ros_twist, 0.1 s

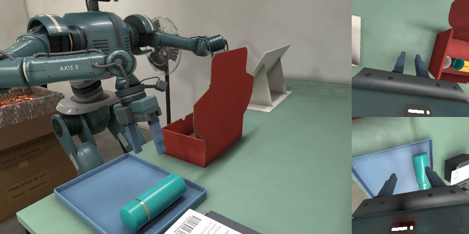R 546 -281 118, 29 2 -96, 96 -5 28, 76. L 508 243 118, 35 -1 -94, -3 -100 0, 26. Base. Camera 934 -671 401, -57 74 -35, 80 60 -3

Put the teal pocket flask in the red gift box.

right_twist: {linear: {x: 0.131, y: -0.171, z: -0.033}, angular: {x: -0.04, y: -0.11, z: -0.11}}
right_gripper: {position: 0.076}
left_twist: {linear: {x: 0.000, y: 0.000, z: 0.000}, angular: {x: 0.00, y: 0.00, z: 0.00}}
left_gripper: {position: 0.026}
cmd_vel: {linear: {x: 0.000, y: 0.000}, angular: {z: 0.00}}
